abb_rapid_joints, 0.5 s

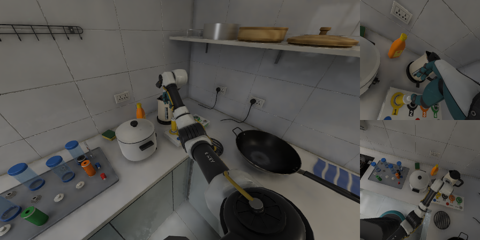R joints 64 32 60 19 -87 -3, 617 -529 1079, 0 0 -100, 96 -27 0, 45, tips 15 17 124, 24 77 125, 7 77 125, -10 40 66, -21 39 59. Torso joints 347. Base. Head -45 34. Camera 68 -72 1465, 57 -58 -58, -71 -71 2
MoveAbsJ [64.1,31.7,59.6,19.2,-87.0,-2.8], vmax, fine, tool0;
g_MoveTo 45.4;
Set_thumb [15.3,16.6,124.3];
Set_index [23.9,77.0,125.1];
Set_middle [6.6,76.9,125.3];
Set_ring [-9.8,39.8,65.6];
Set_little [-20.9,38.8,59.3];
Set_torso [347.3];
Set_base [0.0,0.0,0.0];
Set_head [-45.1,33.9];

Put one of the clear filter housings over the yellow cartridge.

MoveAbsJ [63.9,31.7,60.2,19.2,-87.3,-2.7], vmax, fine, tool0;
Set_thumb [15.4,16.7,124.3];
Set_middle [6.6,77.2,125.1];
Set_ring [-9.8,39.9,65.8];
Set_little [-20.6,38.8,59.3];
Set_base [33.2,41.2,13.5];
Set_head [-45.0,33.9];
